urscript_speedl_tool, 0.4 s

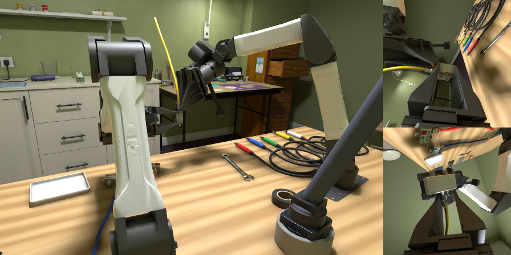R -26 182 744, -69 40 -60, 59 -17 -79, 26. L -35 203 712, 85 1 53, 9 98 -16, 27. Camera 363, 1 31 95, 100 -2 0

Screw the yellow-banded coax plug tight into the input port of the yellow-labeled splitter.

speedl(in_tool([0.004, -0.007, -0.007, 0.03, 0.01, -0.01]), a=5) # right
rq_move(229) # right
speedl(in_tool([0.009, 0.001, 0.005, -0.01, 0.05, 0.01]), a=5) # left
rq_move(197) # left
